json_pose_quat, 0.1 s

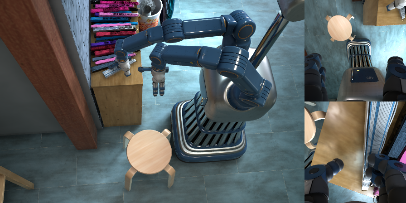R 605 -180 767, 0 0 -100, 44 -90 0, 42, tips 0 -33 116, 15 31 117, -15 31 117. L 446 46 1060, 0 0 -100, 0 -100 0, 115, tips 0 72 116, 15 -71 117, -15 -71 117. Camera 578 726 2392, -7 -39 -92, -100 8 4
{"right": {"position": [0.605, -0.180, 0.767], "rotation": [0.000, -0.974, -0.226, 0.002], "gripper": 0.042, "thumb": [0.000, -0.033, 0.116], "index": [0.015, 0.031, 0.117], "middle": [-0.015, 0.031, 0.117]}, "left": {"position": [0.446, 0.046, 1.060], "rotation": [0.000, -1.000, 0.000, 0.000], "gripper": 0.115, "thumb": [0.000, 0.072, 0.116], "index": [0.015, -0.071, 0.117], "middle": [-0.015, -0.071, 0.117]}}

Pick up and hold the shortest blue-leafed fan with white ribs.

{"right": {"position": [0.601, -0.179, 0.762], "rotation": [0.000, -0.974, -0.226, -0.001], "index": [0.015, 0.032, 0.117], "middle": [-0.015, 0.032, 0.117]}}
